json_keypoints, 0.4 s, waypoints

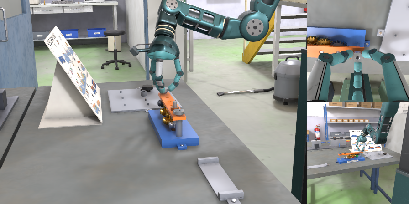R 481 -116 101, -1 0 -100, -69 -72 1, 23, tips 0 -21 152, 17 10 152, -16 9 152. Camera 1051 1047 429, -40 -87 -28, -91 42 -2
{"arm": {"points": [481.6, -115.9, 221.1, 495.4, -100.7, 101.0, 465.9, -131.4, 101.3], "thumb": [0.0, -20.8, 152.0], "index": [16.9, 9.8, 152.0], "middle": [-16.0, 9.2, 151.7]}}

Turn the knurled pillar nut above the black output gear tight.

{"arm": {"points": [481.2, -116.4, 221.9, 494.5, -115.6, 101.9, 467.7, -117.3, 101.9], "thumb": [0.0, -9.1, 146.8], "index": [3.3, 1.7, 143.9], "middle": [-2.8, 1.1, 144.5]}}
